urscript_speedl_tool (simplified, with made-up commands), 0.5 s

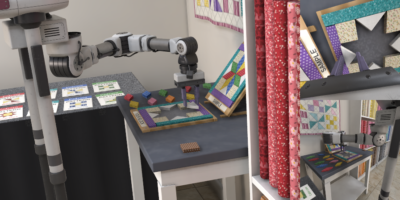R 109 573 1874, 0 100 0, -98 0 -21, 37. Base. Camera 619, -3 28 96, 100 9 0

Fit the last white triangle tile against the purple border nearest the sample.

speedl(in_tool([0.001, -0.003, 0.025, 0.00, 0.00, 0.02]), a=5)
rq_move(178)
set_base([0.000, 0.000, 0.000])
